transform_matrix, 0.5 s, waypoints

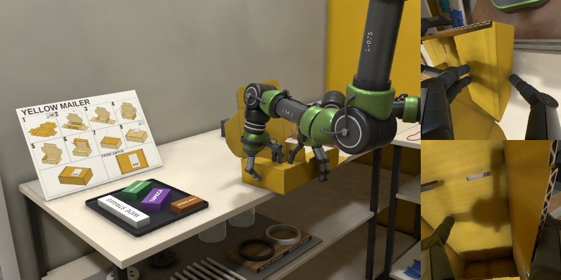R 443 -54 814, 1 14 -99, -100 7 0, 124, tips 0 -74 143, 12 66 146, -12 68 147. L 475 102 863, 6 -49 -87, 14 87 -48, 68, tips 0 42 146, 12 -44 146, -12 -42 147. Base. Camera -307 1022 1306, 72 -64 -28, -67 -74 -5
right matrix: -0.072 -0.997 0.009 0.443 -0.987 0.073 0.142 -0.054 -0.142 0.001 -0.990 0.814; gripper: 0.124; thumb: 0.000 -0.074 0.143; index: 0.012 0.066 0.146; middle: -0.012 0.068 0.147
left matrix: -0.989 0.140 0.056 0.475 0.095 0.866 -0.492 0.102 -0.117 -0.481 -0.869 0.863; gripper: 0.068; thumb: 0.000 0.042 0.146; index: 0.012 -0.044 0.146; middle: -0.012 -0.042 0.147
base: 0.000 0.000 0.000

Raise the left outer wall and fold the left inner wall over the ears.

right matrix: -0.081 -0.996 -0.043 0.441 -0.987 0.074 0.142 -0.055 -0.138 0.054 -0.989 0.805; gripper: 0.109; thumb: 0.000 -0.069 0.145; index: 0.012 0.066 0.147; middle: -0.012 0.067 0.147
left matrix: -0.967 -0.045 0.250 0.466 -0.104 0.968 -0.230 0.100 -0.232 -0.248 -0.941 0.844; gripper: 0.049; thumb: 0.000 0.032 0.145; index: 0.012 -0.034 0.146; middle: -0.012 -0.033 0.147
